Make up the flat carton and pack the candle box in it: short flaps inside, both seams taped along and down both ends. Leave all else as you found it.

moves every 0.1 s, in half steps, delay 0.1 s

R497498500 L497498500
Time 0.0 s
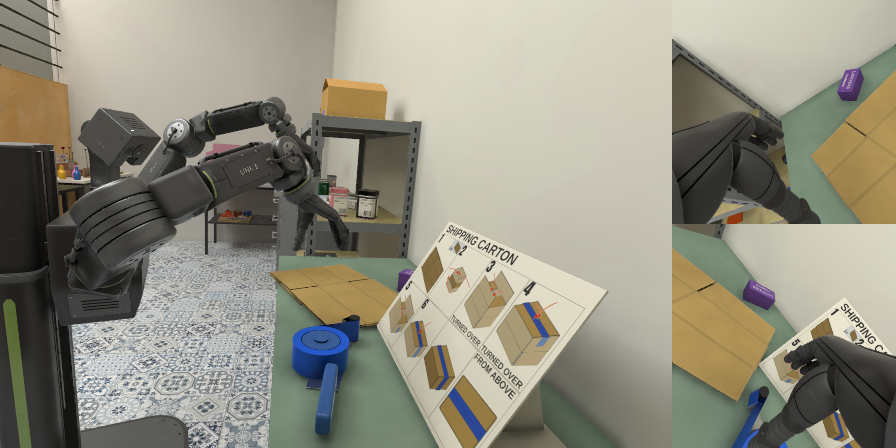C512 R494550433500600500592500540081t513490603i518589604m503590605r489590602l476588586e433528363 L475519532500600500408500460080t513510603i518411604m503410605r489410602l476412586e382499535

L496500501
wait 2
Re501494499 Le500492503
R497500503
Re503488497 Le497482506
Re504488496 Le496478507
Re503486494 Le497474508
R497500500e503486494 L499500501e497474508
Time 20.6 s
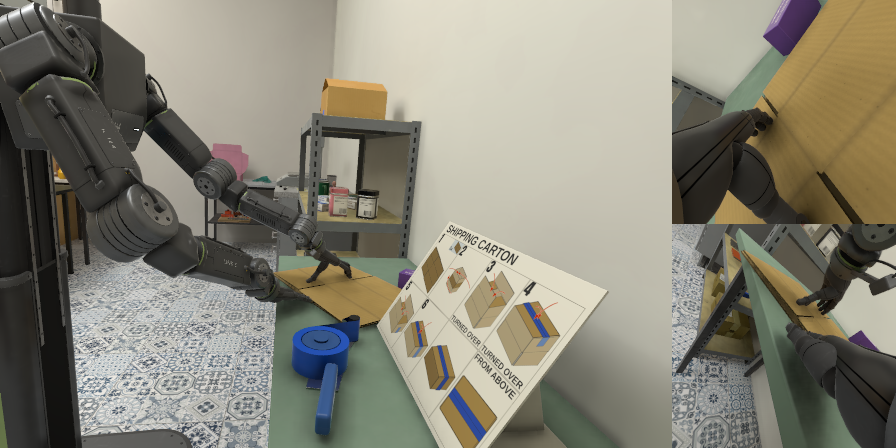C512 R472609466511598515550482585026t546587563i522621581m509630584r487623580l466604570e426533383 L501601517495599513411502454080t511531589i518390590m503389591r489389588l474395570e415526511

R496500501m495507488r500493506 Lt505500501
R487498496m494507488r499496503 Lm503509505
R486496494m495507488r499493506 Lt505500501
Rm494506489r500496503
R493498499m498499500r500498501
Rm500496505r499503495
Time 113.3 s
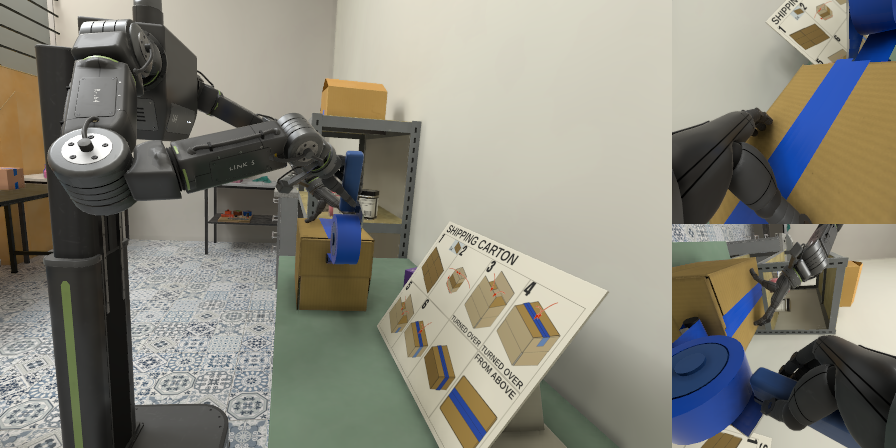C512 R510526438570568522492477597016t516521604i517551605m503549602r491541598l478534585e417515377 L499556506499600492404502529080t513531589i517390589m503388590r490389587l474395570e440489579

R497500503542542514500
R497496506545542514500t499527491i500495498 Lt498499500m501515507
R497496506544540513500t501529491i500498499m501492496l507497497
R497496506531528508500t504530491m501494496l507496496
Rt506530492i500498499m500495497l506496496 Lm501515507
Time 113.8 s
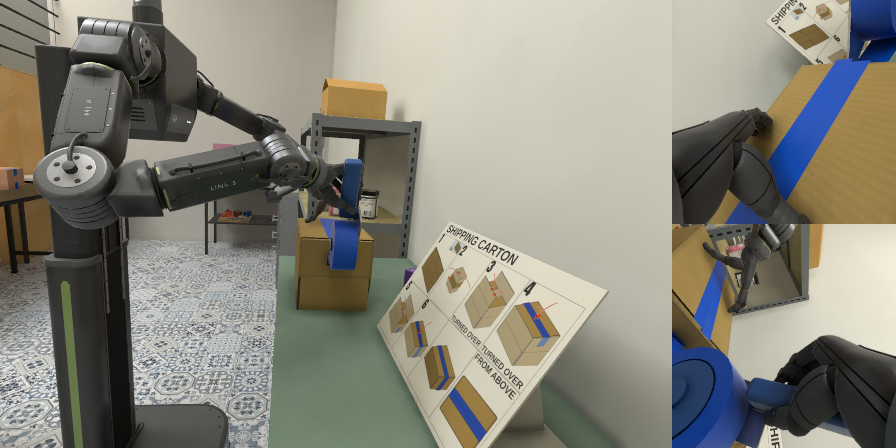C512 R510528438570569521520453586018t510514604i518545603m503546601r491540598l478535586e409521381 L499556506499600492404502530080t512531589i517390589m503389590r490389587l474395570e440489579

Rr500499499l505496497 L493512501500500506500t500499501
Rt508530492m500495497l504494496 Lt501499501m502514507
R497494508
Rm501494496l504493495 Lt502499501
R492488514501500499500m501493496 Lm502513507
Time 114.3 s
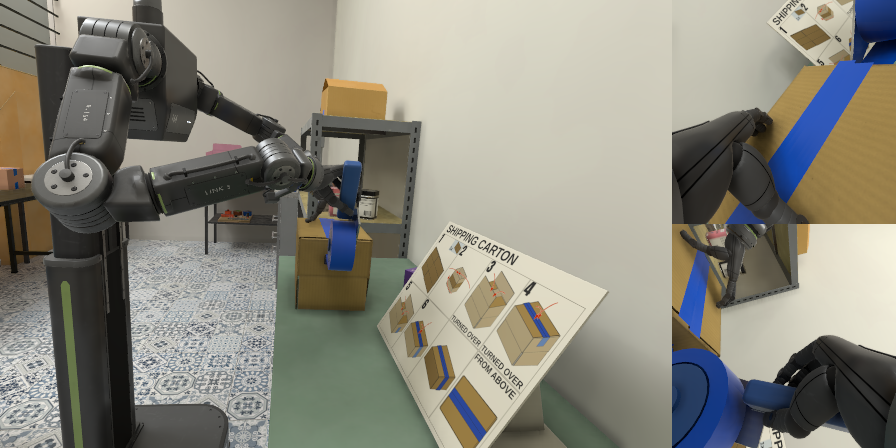C512 R510528438570568520527449582018t510514604i518544602m502545601r491539597l480537586e407523383 L499555506500600492404503529080t511531589i517390589m503391591r490389587l474395570e439489579

R486482523494500494500 Lm502512507
R485478524493500496500t506530492m502493495 Lt502499501
R487476521m502492495 Lm503511507
R492472514
R496468510
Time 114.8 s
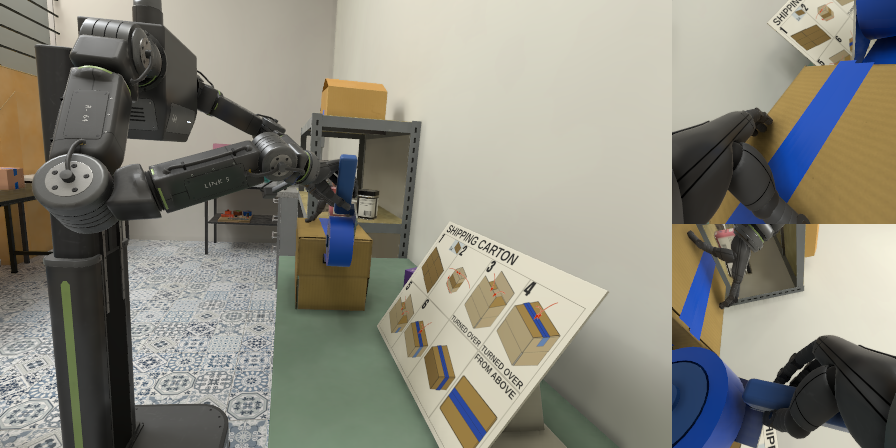C512 R508525440572568516525453585018t511514604i518544602m501544600r491538596l480537586e407523383 L499555507501600492404503529080t512531589i517390589m503391592r490389587l474395570e439490579

R497462506506498500500 Lt502499501m502511506
R499458507 Lm502510506
R499454507
R499454507
R497458508504500501500e514502506 Lm502509505
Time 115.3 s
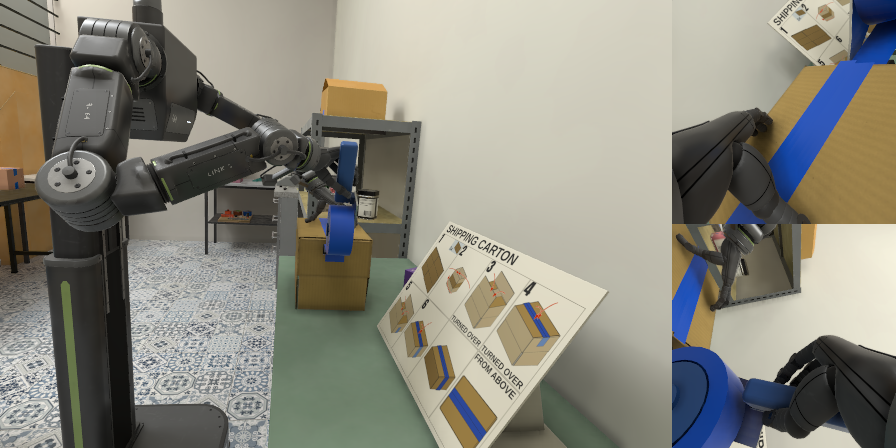C512 R508519440572567516524454585018t511514604i518544602m501544600r491538596l481537586e409522382 L499555507501600491404503529080t512531589i517390589m504391592r490389587l474395570e439490580

R496462513503500500500e516504507
R493460530484492499500e537494503
R488456550459482496500e568476497
R486444571439480496500 Lt502499502m502508505
R486434585431482496500
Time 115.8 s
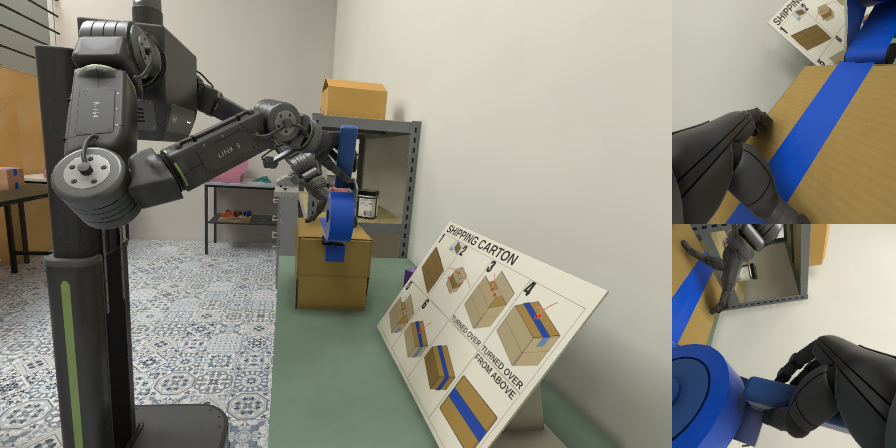C512 R507511444573568510519466592017t513515604i518545602m501544600r491538596l481537586e415521382 L499555507501600492404503529080t513531589i517390589m504391592r490389587l474395570e439490580

R490442572445490496500
R493460544t501525493i499494498m503492495 Lt502499501m502508505
Rt498523493i499491497l504495497 Lm501507504
Rt496520494i499488496l504497497
Rt495521493l504498498
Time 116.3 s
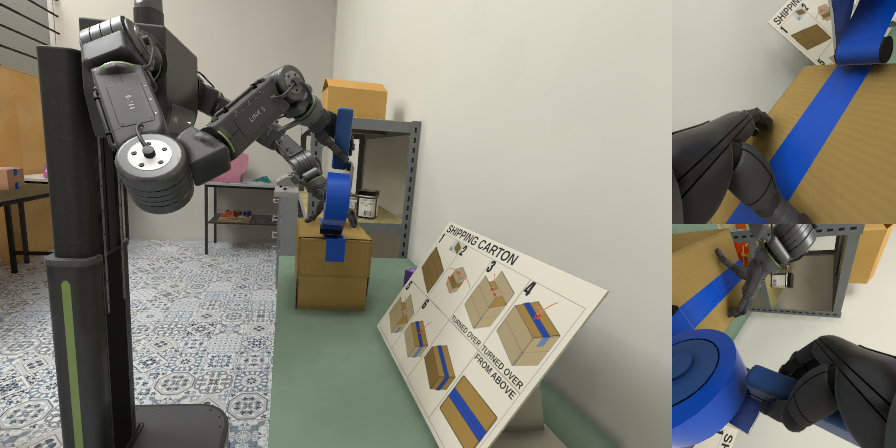C512 R506503455574567494513494599014t518521604i518551604m505545601r491539596l482534584e433515386 L499555507500600491404503529080t514531589i517390589m505390591r490389587l474395570e439490580

Ri499488495l504498498 Lt500499500
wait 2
R500498500 Lm501506504
R501498499 Lt501500501
hold
Lm500506505
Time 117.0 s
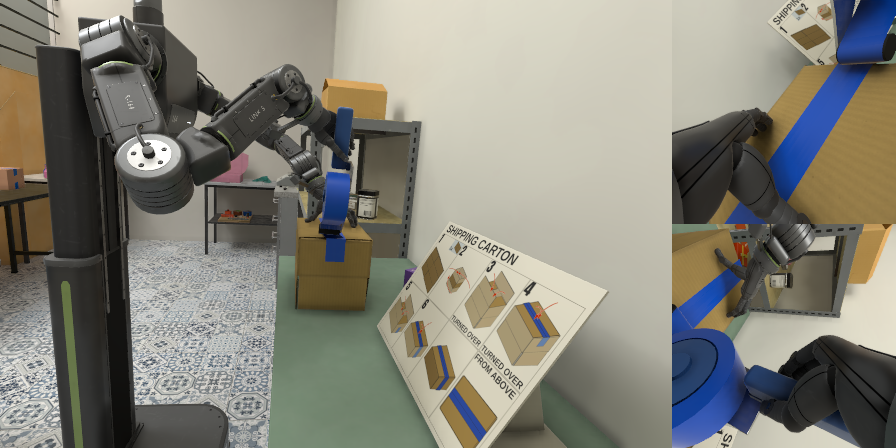C512 R506503454574567495513493599015t518520604i518550604m505544601r491539596l481533584e433515386 L499555507500600491404503529080t513531589i517390589m504390591r490389587l474395570e439490579

hold
hold
R504498496499496496500
R508500491501494490500 Lm501506504
R510510482511494491500 Lt501500500
R508526472524496496500
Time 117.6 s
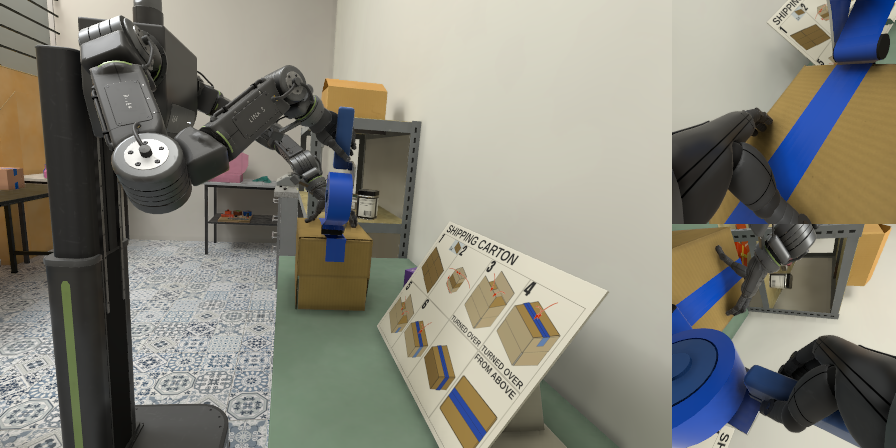C512 R507503454576565497511493599014t518520604i518550604m505544601r491539596l481533584e433514385 L499555507500600491404502529080t513531589i517390589m503390591r490389587l474395570e439490579

R505540458537496503500
R504548448548496505500e414516468
R504556439554496505500
R505562438557498505500 Lt501500500m500505504
R507570436557500505500
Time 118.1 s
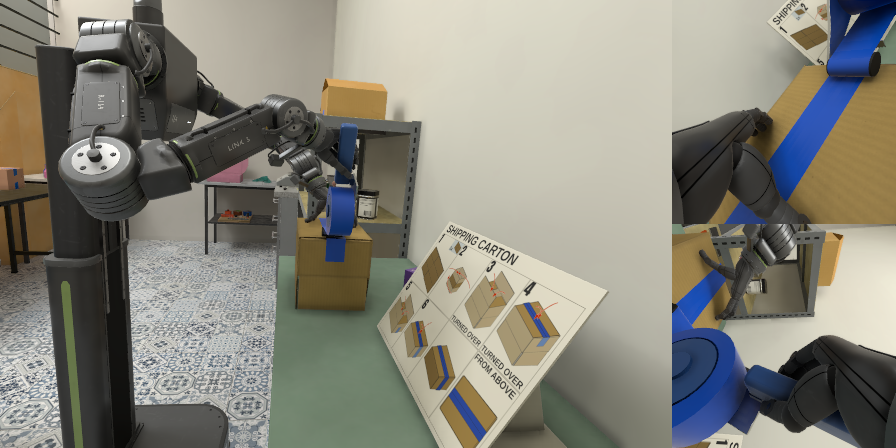C512 R508512446575564518507465593014t517520604i518550604m505544600r491539596l481533584e419517380 L499555507500600491404502529080t513531589i517390589m503390591r490389587l474395570e439489579

R508576438555500507500e438542529 Lm501505504
R508576443548496503500e455552551
R505570455537492500500e473552558
R503548472523494497500e486534542 Lt501500500
Re494518523
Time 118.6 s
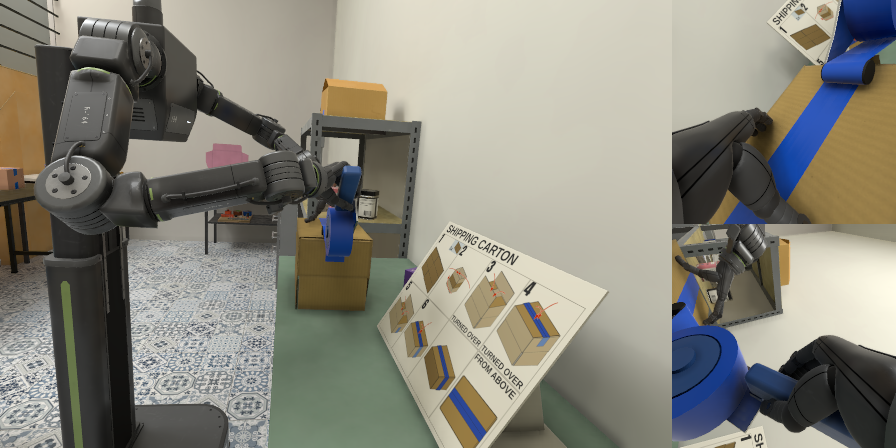C512 R509526435572556541506436577014t517520604i518550604m505544600r491539596l482532584e407524384 L499555507500600491404502529080t513531589i517390589m503389591r490389587l474395570e439490579

Rl504498498
Rl504498497
hold
Rl505498497
R500472506496500499500 L496496499500500500500
R500426506490500499500l505497497 L494470500500498492500e496490510
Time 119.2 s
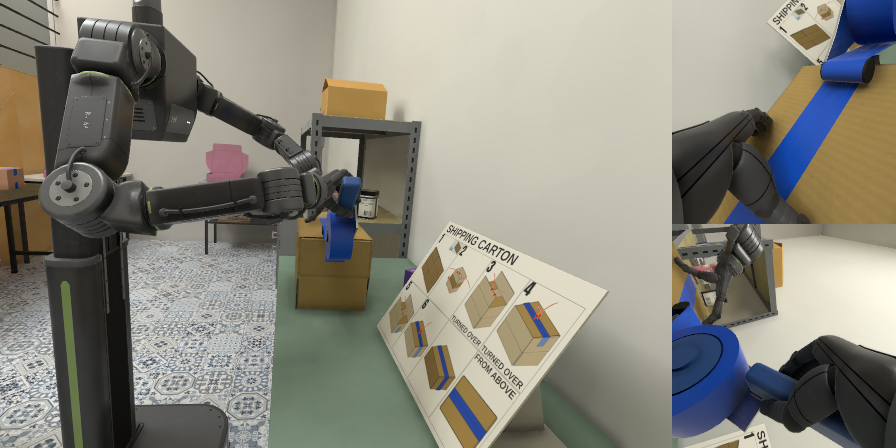C512 R509528433572554543505433574014t518520604i518550603m505543600r491539596l482531583e406527387 L499555507500600492404502529080t513531589i517390589m503389591r490389587l474395570e439490579

R500388506476500496500 L493442501498498482500t501500500m502505503e489486520
R494376506455500495500 L490416501497496472500m501501500e483482528
R490384507435500492500 L477410514497494466500m499496497e469486540
R489394511422500490500 L465414530496494459500t499500500
R493400510417502491500 L452420548497494455500m499496497
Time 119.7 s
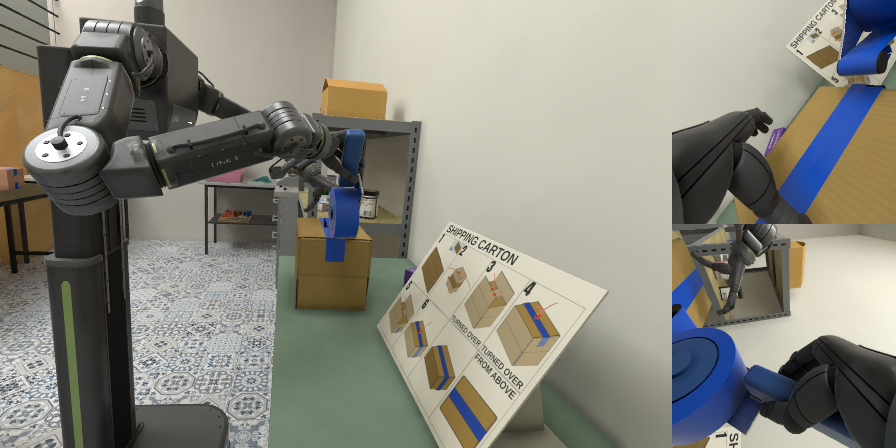C512 R510509434573562528504455589014t517519604i518549603m505543600r491539596l482531583e412514374 L498543507516598491405517527080t514531589i517390589m504392593r490389587l474395570e437488584

R496404510414504491500 L445426561496494451500
R496420504428506493500 L449438557496494459500
R497446500453504493500 L465460538497496472500
hold
R497490497493500499500
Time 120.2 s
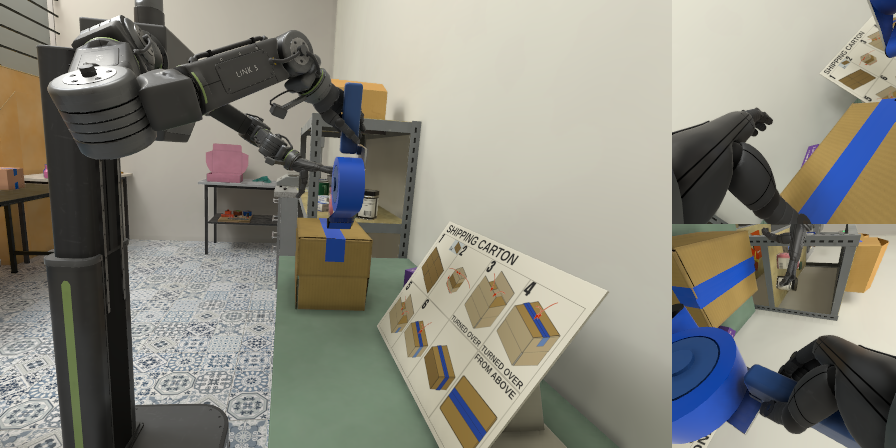C512 R510494435577563496504501600014t517519604i518549603m505543600r491539596l483530583e427494366 L490531517541590489412543522080t513531589i517390589m503389591r490389587l474395570e422488595

hold
L497498500
R496502499501504501500t496511498i500506502m499503503r499507506l495512508
R494524475511522511500t496504501m498504506r499505506l494513509
R494550446521542521500
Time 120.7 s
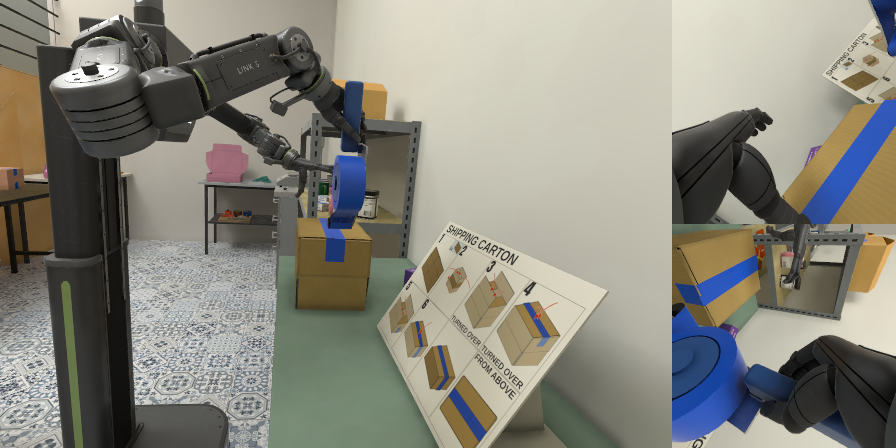C512 R510494434577564494505502600016t516520604i518552604m505545602r490542600l480535587e428494366 L490531517543590490413544522080t513531589i517390589m503389591r490389587l474395570e421488596

R494572424528558531500m499499502r499499501e445518485
R495584414533566535500m500495500
R497592410534568537500t500512498i500496499m500498499r500502500l500504500
R498594408536570535500t502526491i499489497m500495497
R498594408534570537500t500506500i500496500m500498500r500499500l501500500
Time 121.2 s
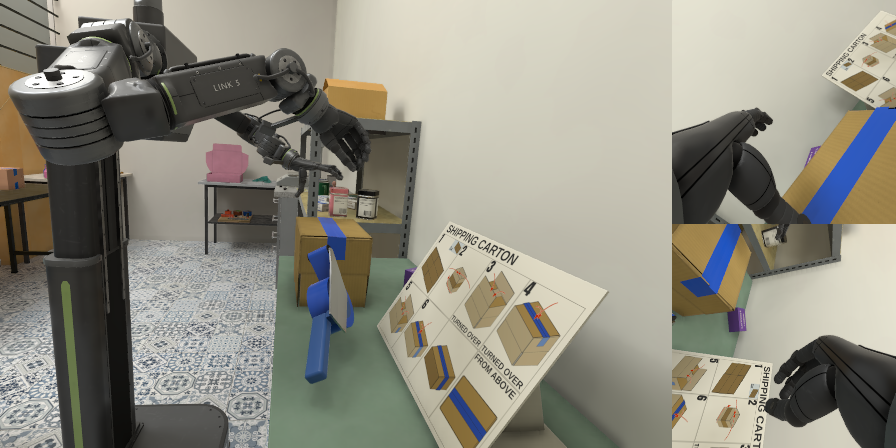C512 R509509418557580483544488589008t513527604i518553605m504544605r489544602l477545592e418496364 L490530517543590490413544522080t513531589i517390589m503389591r490389587l474395570e421488596

R497592407534570537500t499500502i500498501l500498500
R497592407534570537500t499494504i500500502
R497592404533570535500t499501501i500497500
R497592404533570535500t500504500i500495500
R497592404533570535500t500504500i500494500
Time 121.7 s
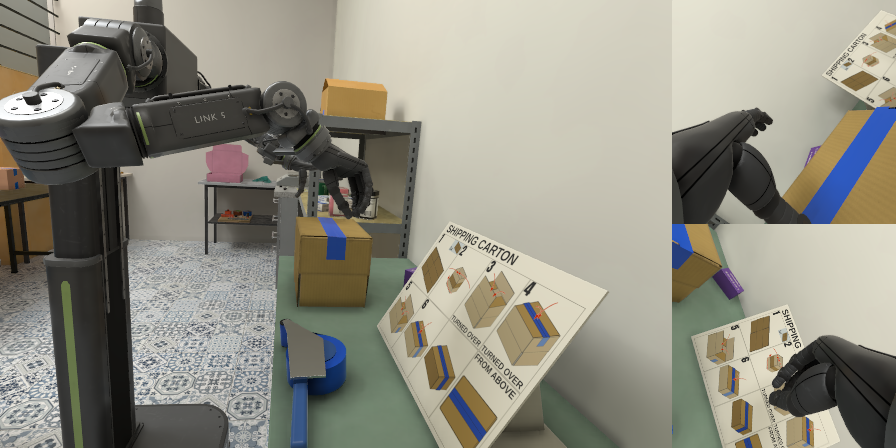C512 R508528400527595484583486555000t513534604i518548605m504542605r489542602l476544592e411503365 L490530517543590490413544522080t513531589i517390589m503389591r490389587l474395570e421488596

R497598410531566534500
R495604419528558531500t501508497i500496498m500498499
R495622442521544524500t502519491i499490495m500495497
R496636465514528514500t502522490i499489495m500494497
R499638484t502517492i499490496m500495497
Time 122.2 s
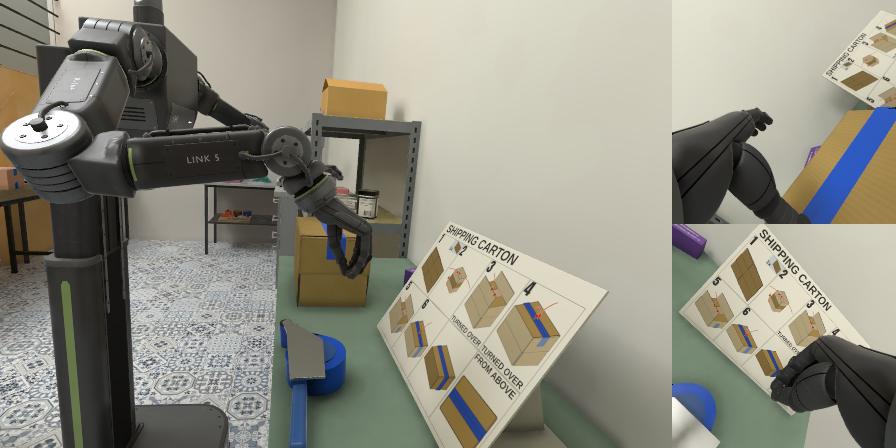C512 R507549384502600499599498516000t512539603i518545605m503541605r489542602l476544592e410509369 L490530517543590490413544522080t513531589i517390589m503389591r490389587l474395570e421488596

R497632494t501506498i500495498m501498499
R497620500t501500500i500497499m501500500
R497612503i500498499
R497606503t500501499
R497604503
